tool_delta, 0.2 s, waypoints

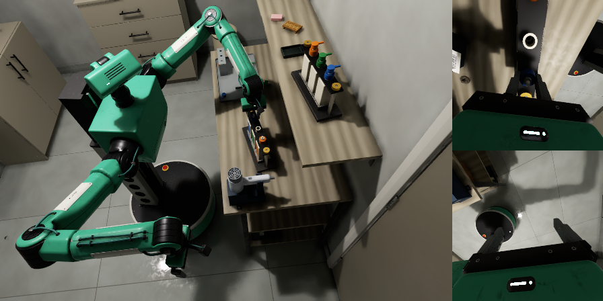R -221 919 234, 0 100 0, -11 0 -99, 110. L 26 1078 922, -1 100 0, -99 -1 -12, 32. Base. Camera 1250, -8 82 56, 99 10 0

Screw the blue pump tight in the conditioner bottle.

R500500500500500500500 L500501501500500513497 B500500500
